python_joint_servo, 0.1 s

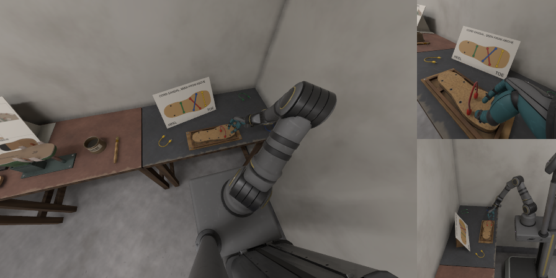R joints 52 34 15 118 59 44 -91, 408 -89 90, -15 49 -86, 97 23 -4, 10, tips 13 23 104, 13 55 106, 5 37 62. Torso joints 565. Base. Camera 5 142 741, 49 -12 -86, -24 -97 0
arm.servo_j([0.899, 0.597, 0.253, 2.063, 1.029, 0.775, -1.593])
arm.gripper.move(0.010)
arm.move_thumb(0.013, 0.023, 0.104)
arm.move_index(0.013, 0.055, 0.106)
arm.move_middle(0.005, 0.037, 0.062)
torso.move(0.565)
base.move(0.000, 0.000, 0.000)

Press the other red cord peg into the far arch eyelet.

arm.servo_j([0.808, 0.434, 0.241, 2.110, 0.923, 0.692, -1.520])
arm.move_thumb(0.013, 0.023, 0.105)
arm.move_index(0.013, 0.056, 0.105)
